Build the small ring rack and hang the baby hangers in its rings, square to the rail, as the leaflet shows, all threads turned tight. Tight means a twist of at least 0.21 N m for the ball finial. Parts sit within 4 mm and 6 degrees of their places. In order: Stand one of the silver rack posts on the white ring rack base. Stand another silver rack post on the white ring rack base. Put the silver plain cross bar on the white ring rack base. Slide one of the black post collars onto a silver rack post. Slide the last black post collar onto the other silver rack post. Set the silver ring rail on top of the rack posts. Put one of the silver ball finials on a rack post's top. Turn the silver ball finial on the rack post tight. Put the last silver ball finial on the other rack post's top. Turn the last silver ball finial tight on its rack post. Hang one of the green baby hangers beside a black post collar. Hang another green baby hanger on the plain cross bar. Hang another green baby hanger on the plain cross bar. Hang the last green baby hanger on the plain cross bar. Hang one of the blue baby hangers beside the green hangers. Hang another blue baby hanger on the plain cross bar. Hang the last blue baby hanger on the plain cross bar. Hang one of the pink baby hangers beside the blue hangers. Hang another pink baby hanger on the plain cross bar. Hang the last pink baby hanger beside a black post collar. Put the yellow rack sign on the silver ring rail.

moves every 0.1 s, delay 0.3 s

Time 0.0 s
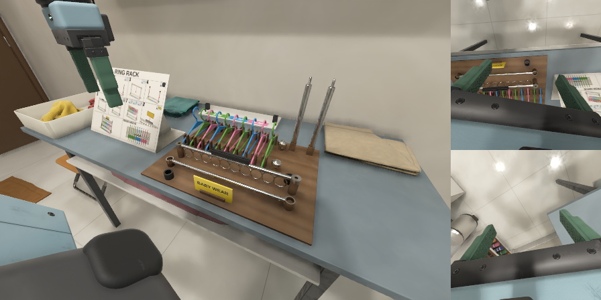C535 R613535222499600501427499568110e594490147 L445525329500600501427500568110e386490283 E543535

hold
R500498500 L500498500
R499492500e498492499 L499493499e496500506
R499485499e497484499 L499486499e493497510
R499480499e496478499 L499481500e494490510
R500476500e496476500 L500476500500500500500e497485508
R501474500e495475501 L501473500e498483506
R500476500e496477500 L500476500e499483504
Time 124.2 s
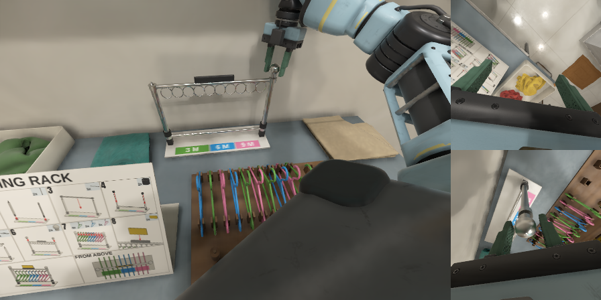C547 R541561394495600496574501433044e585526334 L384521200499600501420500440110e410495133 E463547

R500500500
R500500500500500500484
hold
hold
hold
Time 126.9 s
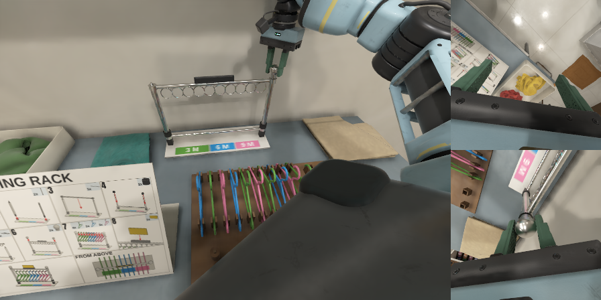C547 R541562394499600500440500580032e586525334 L384522200499600501420500440110e410495133 E463547

R501501500500555500500
R501501500500552500510e501497499
R500501500500533500509
hold
hold
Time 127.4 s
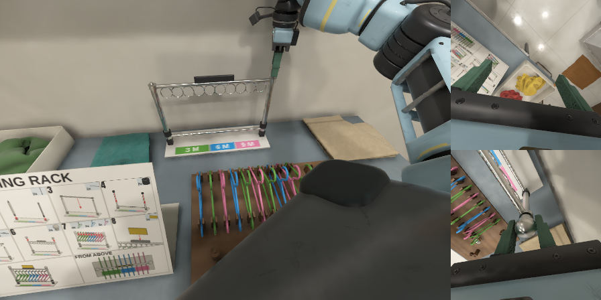C547 R541561394499600500537501593032e586523333 L384521200499600501420500440110e410494133 E463547

R500499500500496500500
R500499500500477500500
R500500500500456500500
R500500500500447500500
R500500500500445500500e500500500
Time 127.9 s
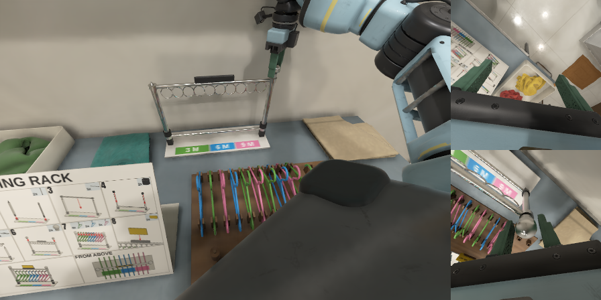C547 R541562394499600500549501587041e586524333 L384521200499600501420500440110e410495133 E463547

R500500500500445500500
R500500500500445500500
R500500500500445500500
R500500500500444500500e500499500
R500500500500444499500
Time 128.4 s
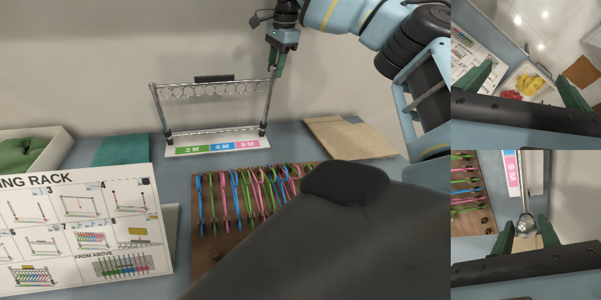C547 R541561394499600500454500589041e586525333 L384521200499600501420500440110e410495133 E463547

R500500500500445500500
R500500500500445500500
R501500501500445500500e500500500
R500500500500445500500
R499500500500445499500
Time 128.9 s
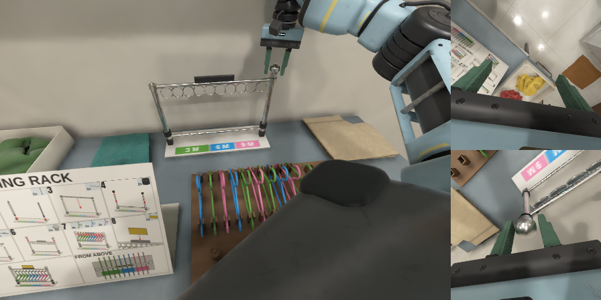C547 R541562394498600500400498506041e586526333 L384521200499600501420500440110e410495133 E463547

R500500500500444499500e499499500
R500500500500444500500
R500500500500445500500
R500500500500445500500
R500500500500445500500e500499500
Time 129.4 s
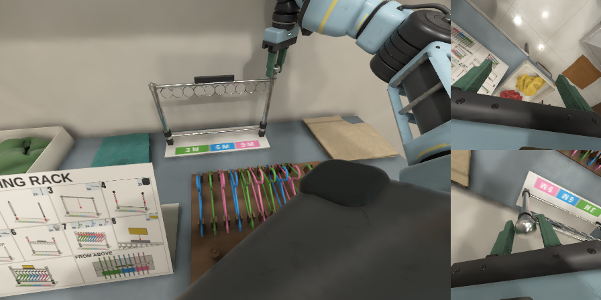C547 R541562394499600500444499417041e586526334 L384521200499600501420500440110e410495133 E463547

R500500500500444500500
R500500500500445500500
R500500500500448500500
R500500500500468499500e500498499
R500500500500489500500
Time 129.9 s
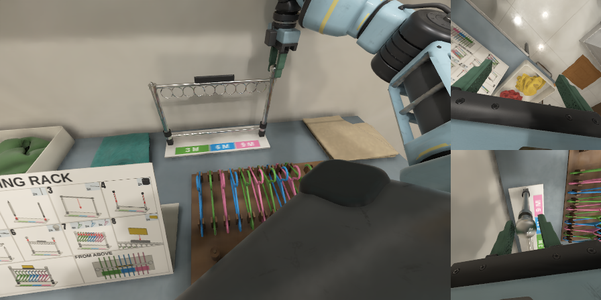C547 R541561394498600500543500410041e586526334 L384521200499600501420500440110e410495133 E463547

R500500500500498500500
R500501500500500500488
R500500500
hold
hold
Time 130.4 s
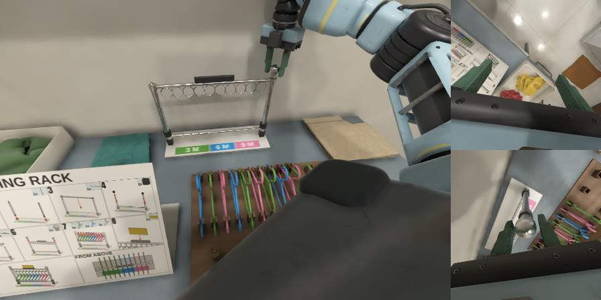C547 R541562394499600499574501433040e586526334 L384521200499600501420500440110e410495133 E463547

hold
hold
R500500500500523500500
R500500500500546500500
R500500500500555500500e500499500
R500500500500555500500
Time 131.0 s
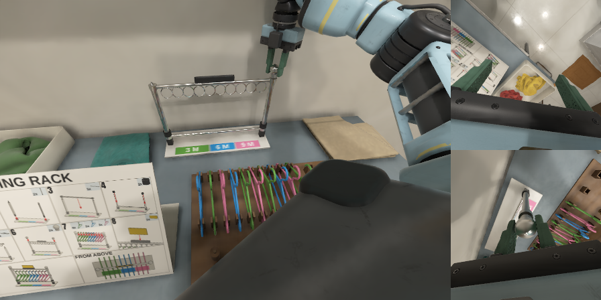C547 R541562394499600500565501424032e586526334 L384521200499600501420500440110e410495133 E463547

R500500500500555500500
R500500500500556500500e500497499
R500500500500556500500
R500500500500555500500
R500500500500555500500
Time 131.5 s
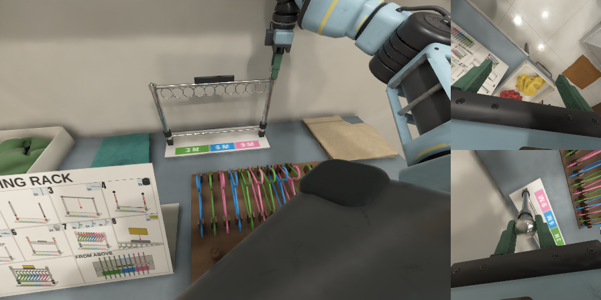C547 R541562394499600500468499405032e586526334 L384522200499600501420500440110e410495133 E463547

R500500500500556500500e500496499
R500500500500556500500
R500500500500555500500
R500500500500555500500
R500500500500555500500
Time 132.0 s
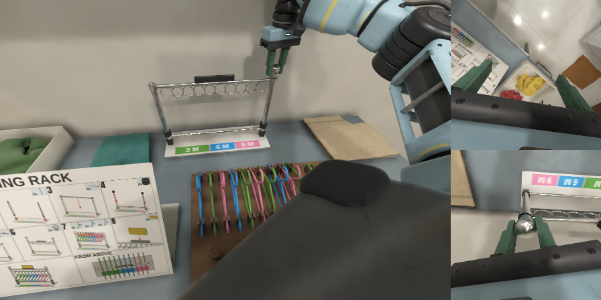C547 R541562394499600499402499480032e586524333 L384521200499600501420500440110e410494133 E463547

R500500499500556500500e501497499
R500500500500556500500
R500500500500555500500
R500500500500555500500
R500500500500556500500e501496498
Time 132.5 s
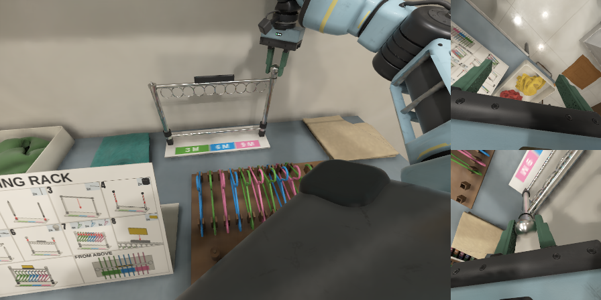C547 R541562394499600499432499573032e586524333 L384521200499600501420500440110e410495133 E463547

R500500500500556500500
R500500500500555500500
R500500500500551500510
R500500500500533500509
hold
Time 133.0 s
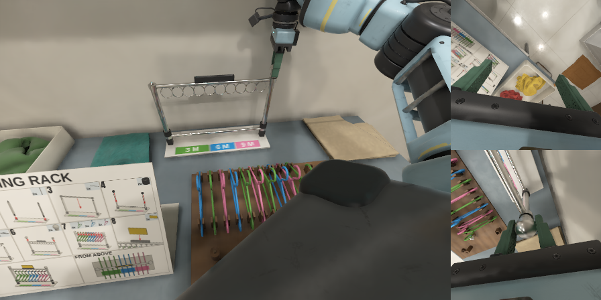C547 R541562394499600500537501593032e586524333 L384521200499600501420500440110e410494133 E463547

hold
R500500500500496500500
R500500500500477500500
R500500500500456500500e500499500
R500500500500446500500
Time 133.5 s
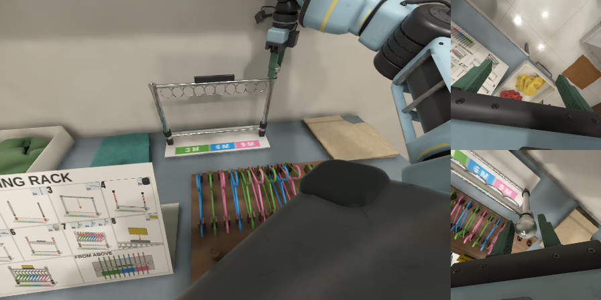C547 R541562394499600500553501585041e586524333 L384521200499600501420500440110e410494133 E463547

R500500500500445500500
R501500500500445500500e500499500
R500500500500445500500
R500500499500445500500
R500500499500445500500
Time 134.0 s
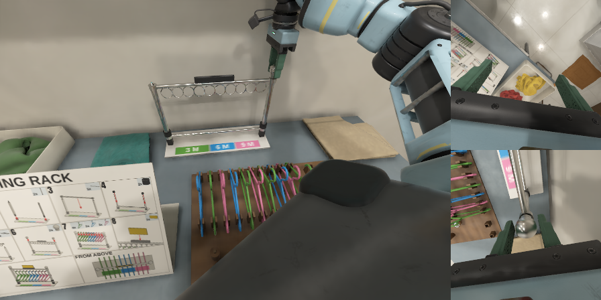C547 R542562394499600499463500593041e586524333 L384521200499600501420500440110e410495133 E463547

R500500500500444500500e499499501
R500500501500444500500
R500500500500445500500
R500501500500445499500
R500500500500445499500e499499500
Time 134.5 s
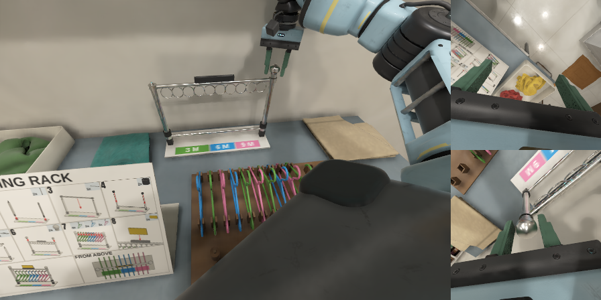C547 R541562394498600500401498516041e586525333 L384521200499600501420500440110e410495133 E463547

R500499500500445500500
R500499500500444500500
R500500500500444500500
R500501500500445500500e500498500
R500501500500445500500
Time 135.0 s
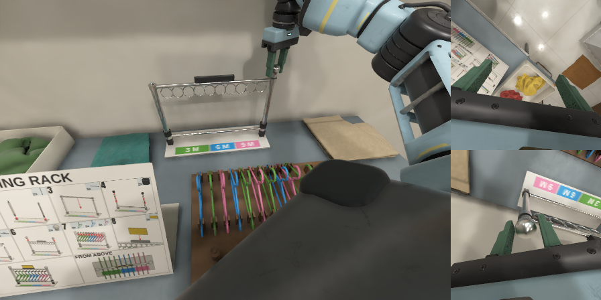C547 R542562394499600500436499424041e586526334 L384521200499600501420500440110e410495133 E463547

R499499500500444500500
R500500500500445500500
R500500500500445500500e500500500
R500500500500448500500
R500500500500467500500
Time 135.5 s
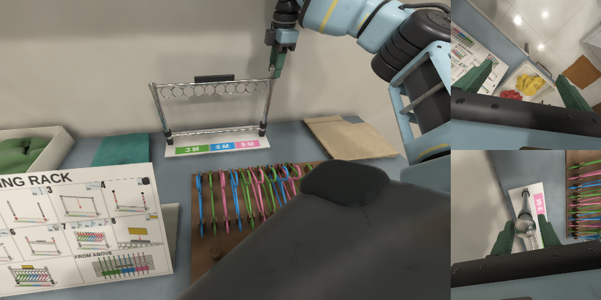C547 R541562394499600500533500405041e586526334 L384521200499600501420500440110e410494133 E463547

hold
hold
R500500500500500500488
hold
hold
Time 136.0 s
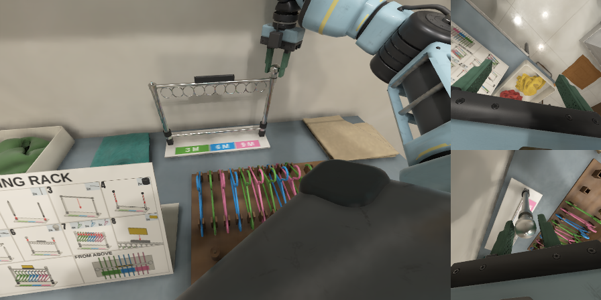C547 R541562394499600499574501433041e586526334 L384521200499600501420500440110e410494133 E463547

hold
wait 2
R500500500500523500500
R500500500500546500500e500498500
R500500500500555500500
R500500500500555500500
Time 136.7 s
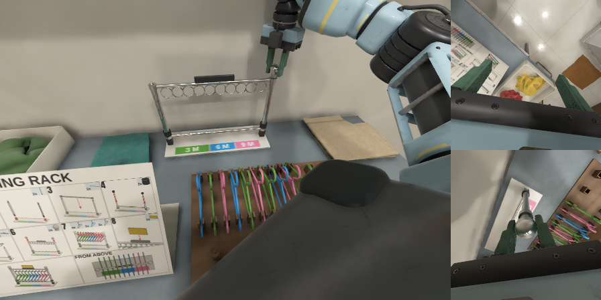C547 R541562394499600499565501424032e586526334 L384521200499600501420500440110e410495133 E463547

R500500500500556500500e499499501
R500500500500555500500
R500500500500555500500e500496499
R500500500500556500500
R500500500500556500500
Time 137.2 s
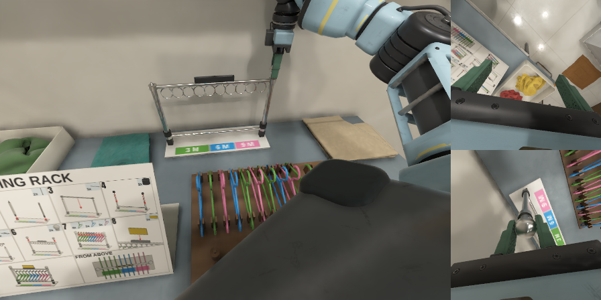C547 R541563394499600500468499405032e586526334 L384522200499600501420500440110e410495133 E463547

R500500500499556500500
R500500500499555500500e499499500
R500500499500555500500
R500500499500555500500e501496499
R500500500500556500500
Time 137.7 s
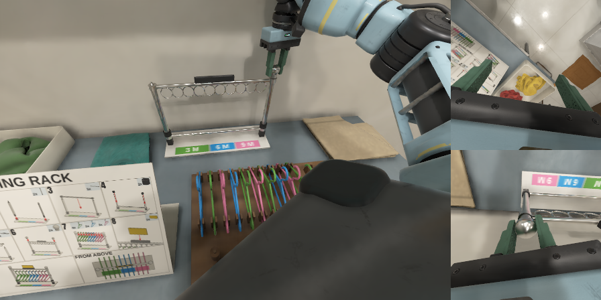C547 R541562394499600499402498479032e586526334 L384521200499600501420500440110e410495132 E463547

R500500500500555500500
R500500500500555500500
R500500500500555500500e500498500
R500500500500556500500
R500500500500556500500
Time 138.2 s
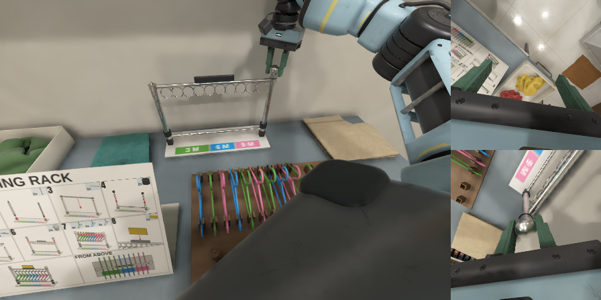C547 R541562394498600499432499573032e586525333 L384521200499600501420500440110e410495132 E463547

R500500500500556500500e500498500
R500500500500555500500
R500500500500552500509
R500500500499533500500
hold
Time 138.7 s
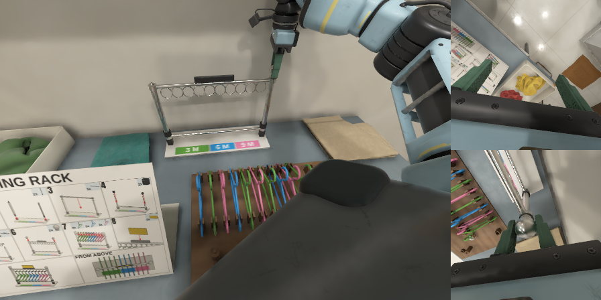C547 R541562394498600500528501596032e586524333 L384521200499600501420500440110e410495133 E463547

hold
hold
hold
R500500500500496500500
R500500500500477500500e501497498
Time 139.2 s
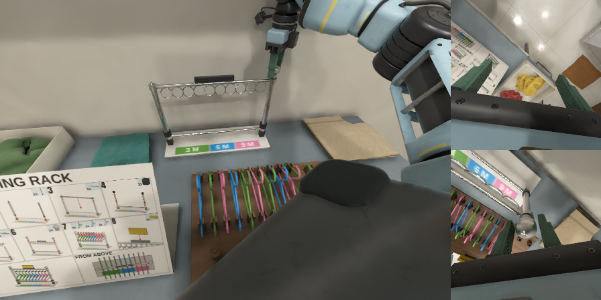C547 R541562394498600499555502584041e586525333 L384521200499600501420500440110e410495133 E463547

R500500500500457500500
R500499500501447500500
R500500500500445500500
R501500500500445500500e500499500
R500501500500444500500
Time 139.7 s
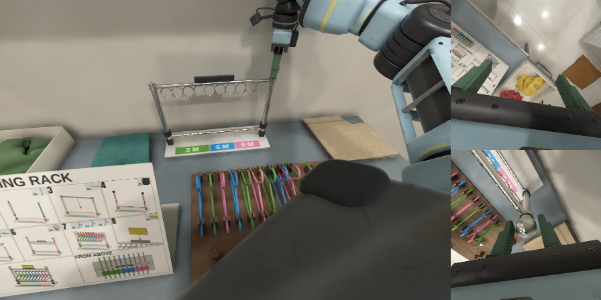C547 R541562394498600499504501600041e586524333 L384521200499600501420500440110e410495133 E463547

R500500500500444500500
R500500500500445500500
R500500500500445500500e500500500
R500500500500445500500
R500499500500445500500
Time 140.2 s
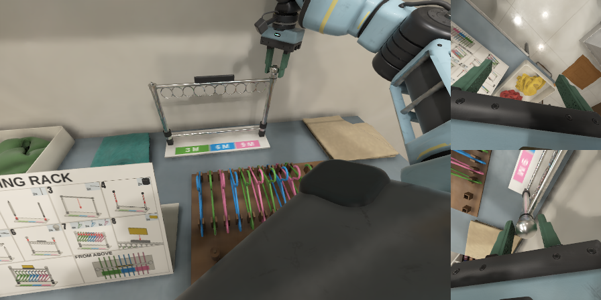C547 R541562394499600499416499554041e586525333 L384521200499600501420500440110e410495133 E463547

R500501500500445500500
R500500500500444500500e500499500
R500500500500444500500
R500499500500445500500
R500501500500445500500
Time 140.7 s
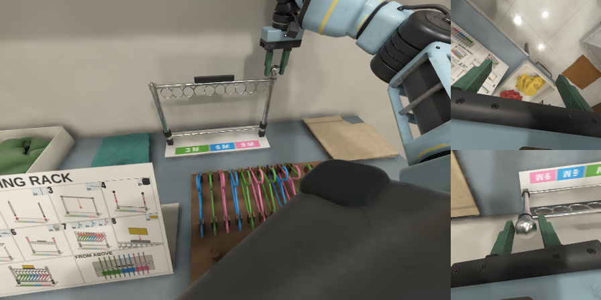C547 R541563394499600499410498456041e586526334 L384521200499600501420500440110e410495132 E463547

R500500500500445500500e500500500
R500500500500445500500
R500500500500445500500
R500500500500445500500e500498499
R500500500501444500500
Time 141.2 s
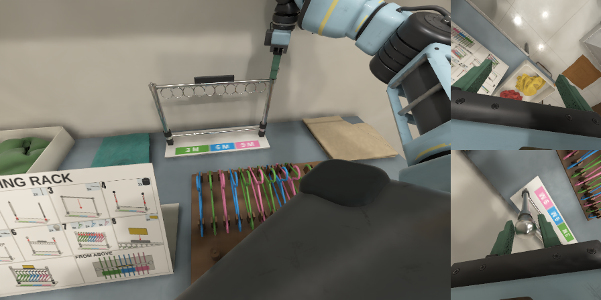C547 R541562394498600499492499400041e586527334 L384522200499600501420500440110e410495133 E463547

R500499500501448500500
R500500500500468500500
R500501500500488500500
R500500500500498500500
R500500500500501500488
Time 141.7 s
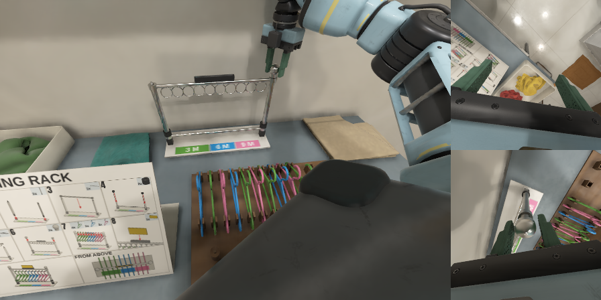C547 R541562394499600500573501431041e586526334 L384521200499600501420500440110e410494133 E463547

hold
R500500500500500500500
hold
hold
hold
R500500500500523500500
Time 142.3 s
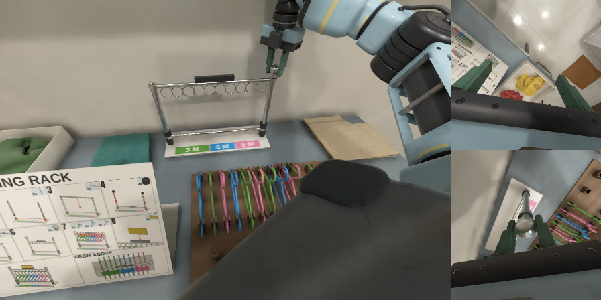C547 R541562394498600500574501433032e586526334 L384521200499600501420500440110e410494133 E463547

R500500500500546500500e500498500
R500500500500555500500
R500500500500555500500
R500500500500555500500e500498499
R500500500500556500500
R500500500500556500500
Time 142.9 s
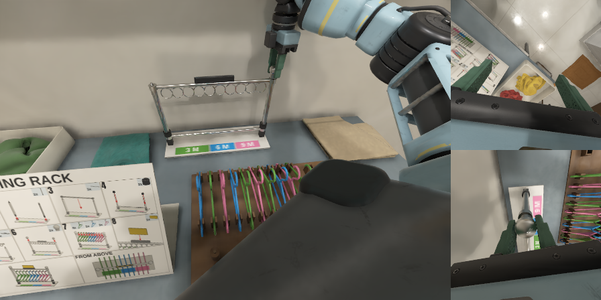C547 R541562394499600500509500400032e586527334 L384522200499600501420500440110e410495133 E463547

R500500500500555501500e501499500
R500500500500555501500
R500500500500555500500
R500500500500555500500e500498499
R500500500500556501500
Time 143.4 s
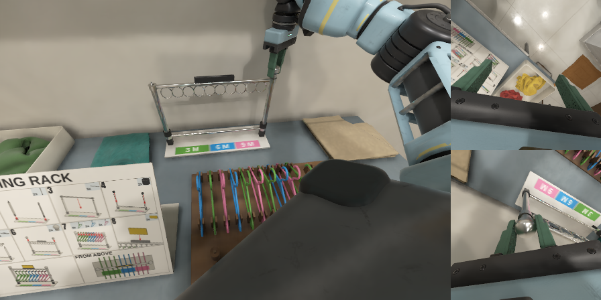C547 R541563394498600500419499442032e586526334 L384522200499600501420500440110e410495132 E463547

R500500500500555501500
R500500500500556501500e501497499
R500500500500556501500
R500500500500555500500
R500500500500555500500
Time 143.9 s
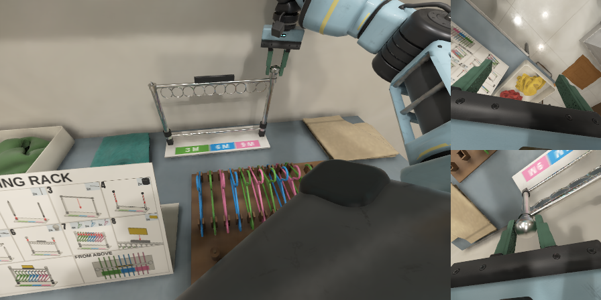C547 R541562394499600500408499540032e586525333 L384521200499600501420500440110e410494133 E463547

R500500500500556501500e502499499
R500501500500556501500
R500501500500556500500
R500501500500555500500e500498500
R500501500500551500510
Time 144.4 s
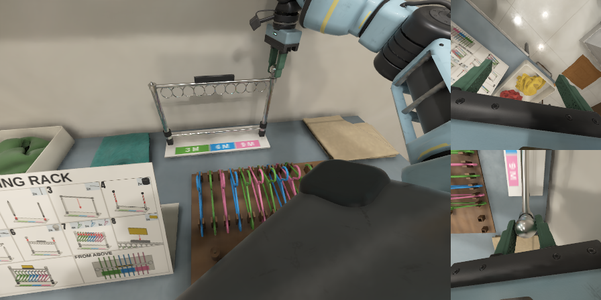C547 R541562394498600500488500599032e587525333 L384521200499600501420500440110e410495133 E463547

R500500500500533500509
R500500500
hold
R500500500500496500500
R500500500500477500500
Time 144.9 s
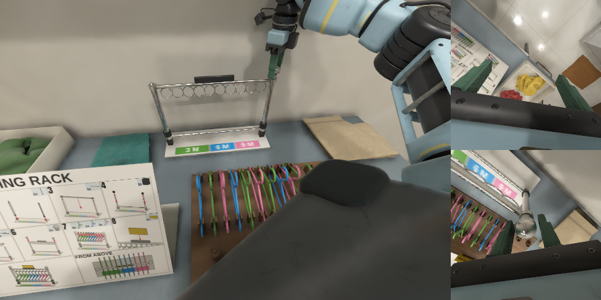C547 R541563394499600500555501584041e587524333 L384521200499600501420500440110e410495133 E463547

R500500500500456500500e500499500
R500500500500447500500
R499500500500445500500
R500500500500445500500
R500500500500445500500e500498499
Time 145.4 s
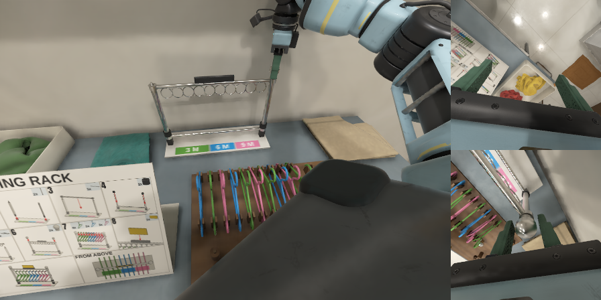C547 R541563394498600500504500600041e587525333 L384522200499600501420500440110e410495133 E463547

R500500500500445500500
R500499500500444500500
R500500500500444500500
R500501500500445499500
R500501500500445499500e500498499
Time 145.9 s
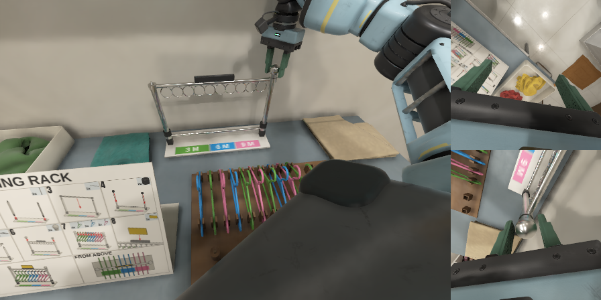C547 R541562394498600500416498554041e586525333 L384521200499600501420500440110e410494133 E463547

R500500500500445500500
R500499500500445500500
R500500500500444500500
R500500500500444500500e501500499
R501501500500445500500
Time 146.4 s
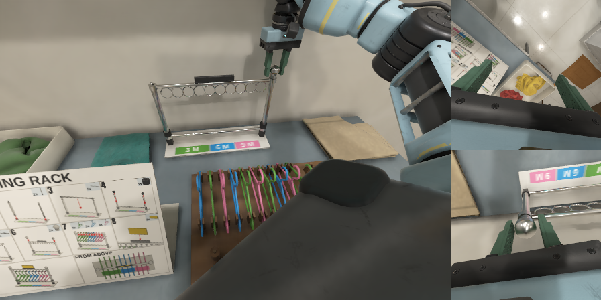C547 R541563394499600499410499456041e586526334 L384521200499600501420500440110e410495133 E463547

R500500500500445500500
R500500500500445500500
R500500500500445500500e500500500
R500500500501445500500
R500499500501445500500
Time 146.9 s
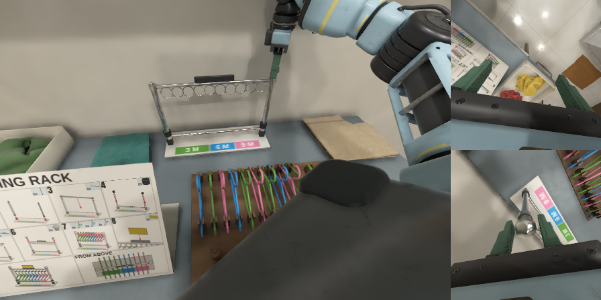C547 R541563394498600499492499400041e586527334 L384521200499600501420500440110e410495133 E463547

R500500500500448500500e500498499
R500500500500467500500
R500500500500488500500
hold
R500500500500500500488
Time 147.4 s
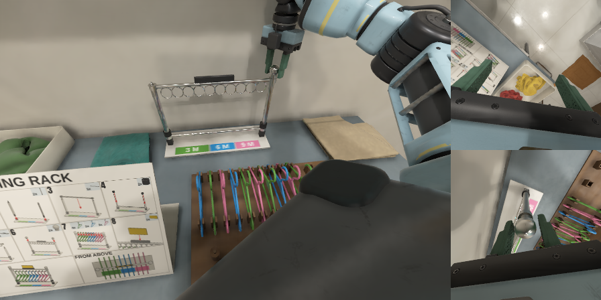C547 R542562394498600500573501431041e587526333 L384521200500600501420500440110e410494133 E463547

hold
hold
hold
hold
hold
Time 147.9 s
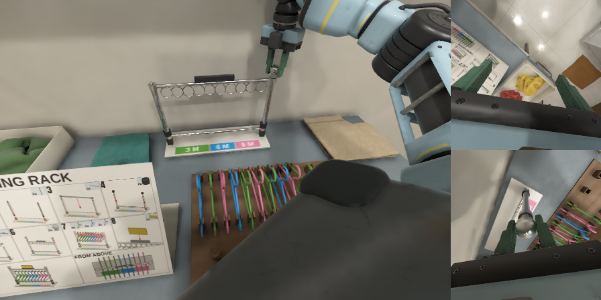C547 R542562394498600500574501433032e587526333 L384521200499600501420500440110e410494133 E463547

R500500500500523500500
R500500500500546500500
R500500500500555500500
R500500500500556500500e499498501
R500500500500555500500
R500500500499555500500
R500500500499556500500e499497499
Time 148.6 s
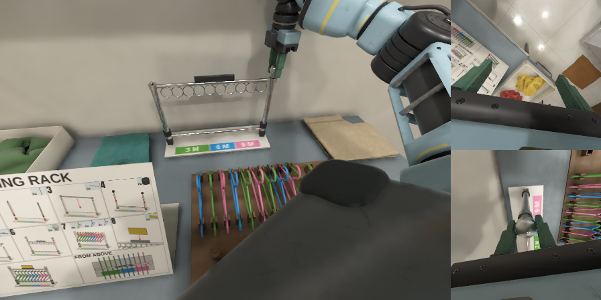C547 R541562394499600500508500400032e586526334 L384521200499600501420500440110e410495133 E463547

R500500500500555500500
R500500500500555500500
R500500500500556500500
R500500500500556500500e500498500
R500500500500555500500
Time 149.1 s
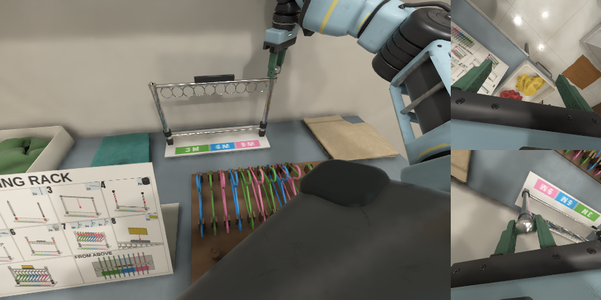C547 R541562394499600499419499441032e586525333 L384521200499600501420500440110e410494133 E463547

R500500500500555500500
R500500499500556500500e501498499
R500500500500556501500
R500500500500555501500
R500500500499555500500
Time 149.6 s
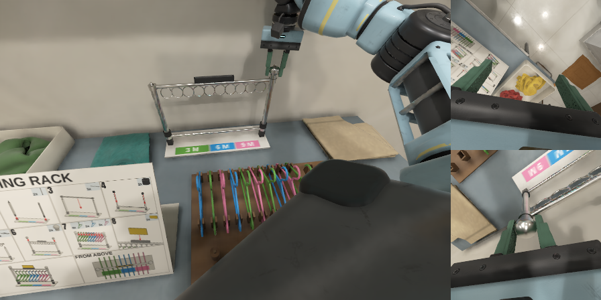C547 R541563394498600500413499549032e586525333 L384521200499600501420500440110e410495132 E463547

R500500500500555500500e501498499
R500500500500556500500
R500500500500556500500
R500500500500555500500e501496498
R500500500500551500510
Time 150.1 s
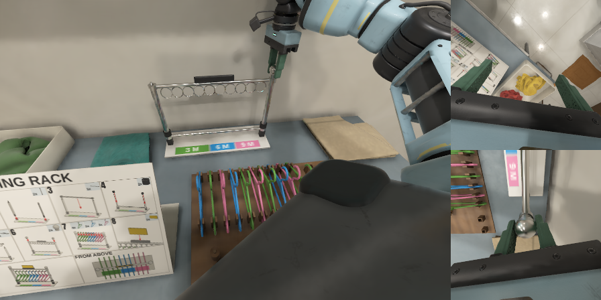C547 R541563394498600500487500599032e587525333 L384521200499600501420500440110e410495133 E463547

R500500500500533500509
hold
hold
R500500500500496500500
R500500500500477500500
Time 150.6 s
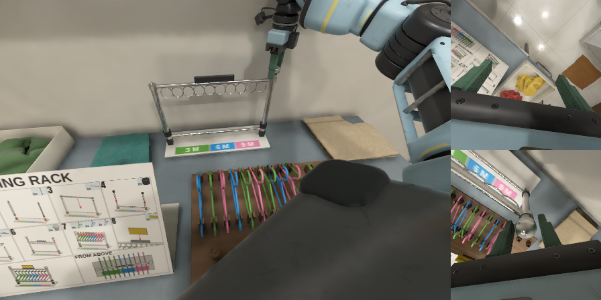C547 R541563394498600500555501584041e587524333 L384521200499600501420500440110e410495133 E463547

R500500500500456500500
R500501500500446500500
R500500500500445500500e500500500
R500500500500445500500
R499499500500445500500
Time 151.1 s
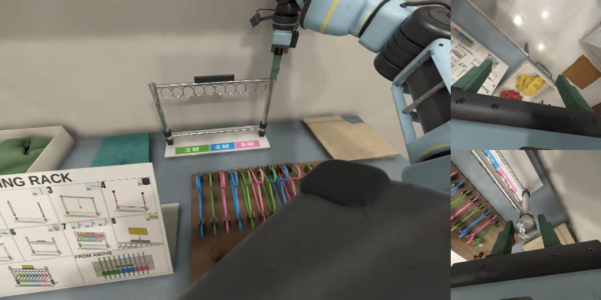C547 R541563394498600500504500600041e587525333 L384521200499600501420500440110e410495133 E463547

R500501500500445500500e499499500
R500500500500445500500
R500499500500444500500
R500499500500444500500
R500501500500445500500e500500500
